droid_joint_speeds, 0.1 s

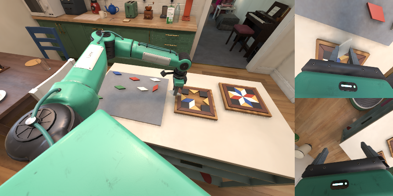R joints -6 119 12 111 119 -84 25, 458 -460 309, 0 0 -100, 0 100 0, 110. L joints 93 41 -103 98 90 -79 -1, 604 204 80, 0 1 -100, 85 53 0, 33. Torso joints 642. Base. Head 38 49. Camera 116 46 580, 51 40 -76, 61 -79 0

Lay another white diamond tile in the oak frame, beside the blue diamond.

[0.00, 0.00, 0.00, 0.00, 0.00, 0.00, 0.00, 0.00, -0.13, -0.51, 0.10, -0.64, 0.07, -0.02, -0.39, 1.00, 0.000, 0.000, 0.000, 0.00, 0.00, 0.00]
